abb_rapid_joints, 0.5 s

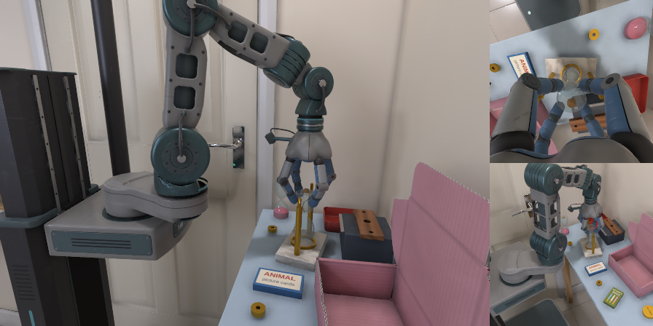R joints 28 -48 -1 124 0 56 -3, 481 19 153, 0 0 -100, 92 39 0, 43, tips 0 -31 157, 31 0 157, 0 31 157, -31 0 157. Torso joints 569. Base. Camera 388 -638 406, -8 96 -26, 100 8 0
MoveAbsJ [28.3,-48.0,-0.9,124.5,0.2,56.2,-3.2], vmax, fine, tool0;
g_MoveTo 43.2;
Set_thumb [0.0,-31.3,156.7];
Set_index [31.3,0.0,157.1];
Set_middle [0.0,30.8,156.7];
Set_ring [-30.7,0.0,157.3];
Set_torso [568.8];
Set_base [0.0,0.0,0.0];

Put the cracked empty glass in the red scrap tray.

MoveAbsJ [26.3,-43.1,1.3,109.7,0.2,68.7,-6.1], vmax, fine, tool0;
g_MoveTo 28.4;
Set_thumb [0.0,-22.7,153.2];
Set_index [16.0,0.0,151.5];
Set_middle [0.0,18.2,151.5];
Set_ring [-15.0,0.0,151.5];
Set_base [-0.1,0.0,0.0];
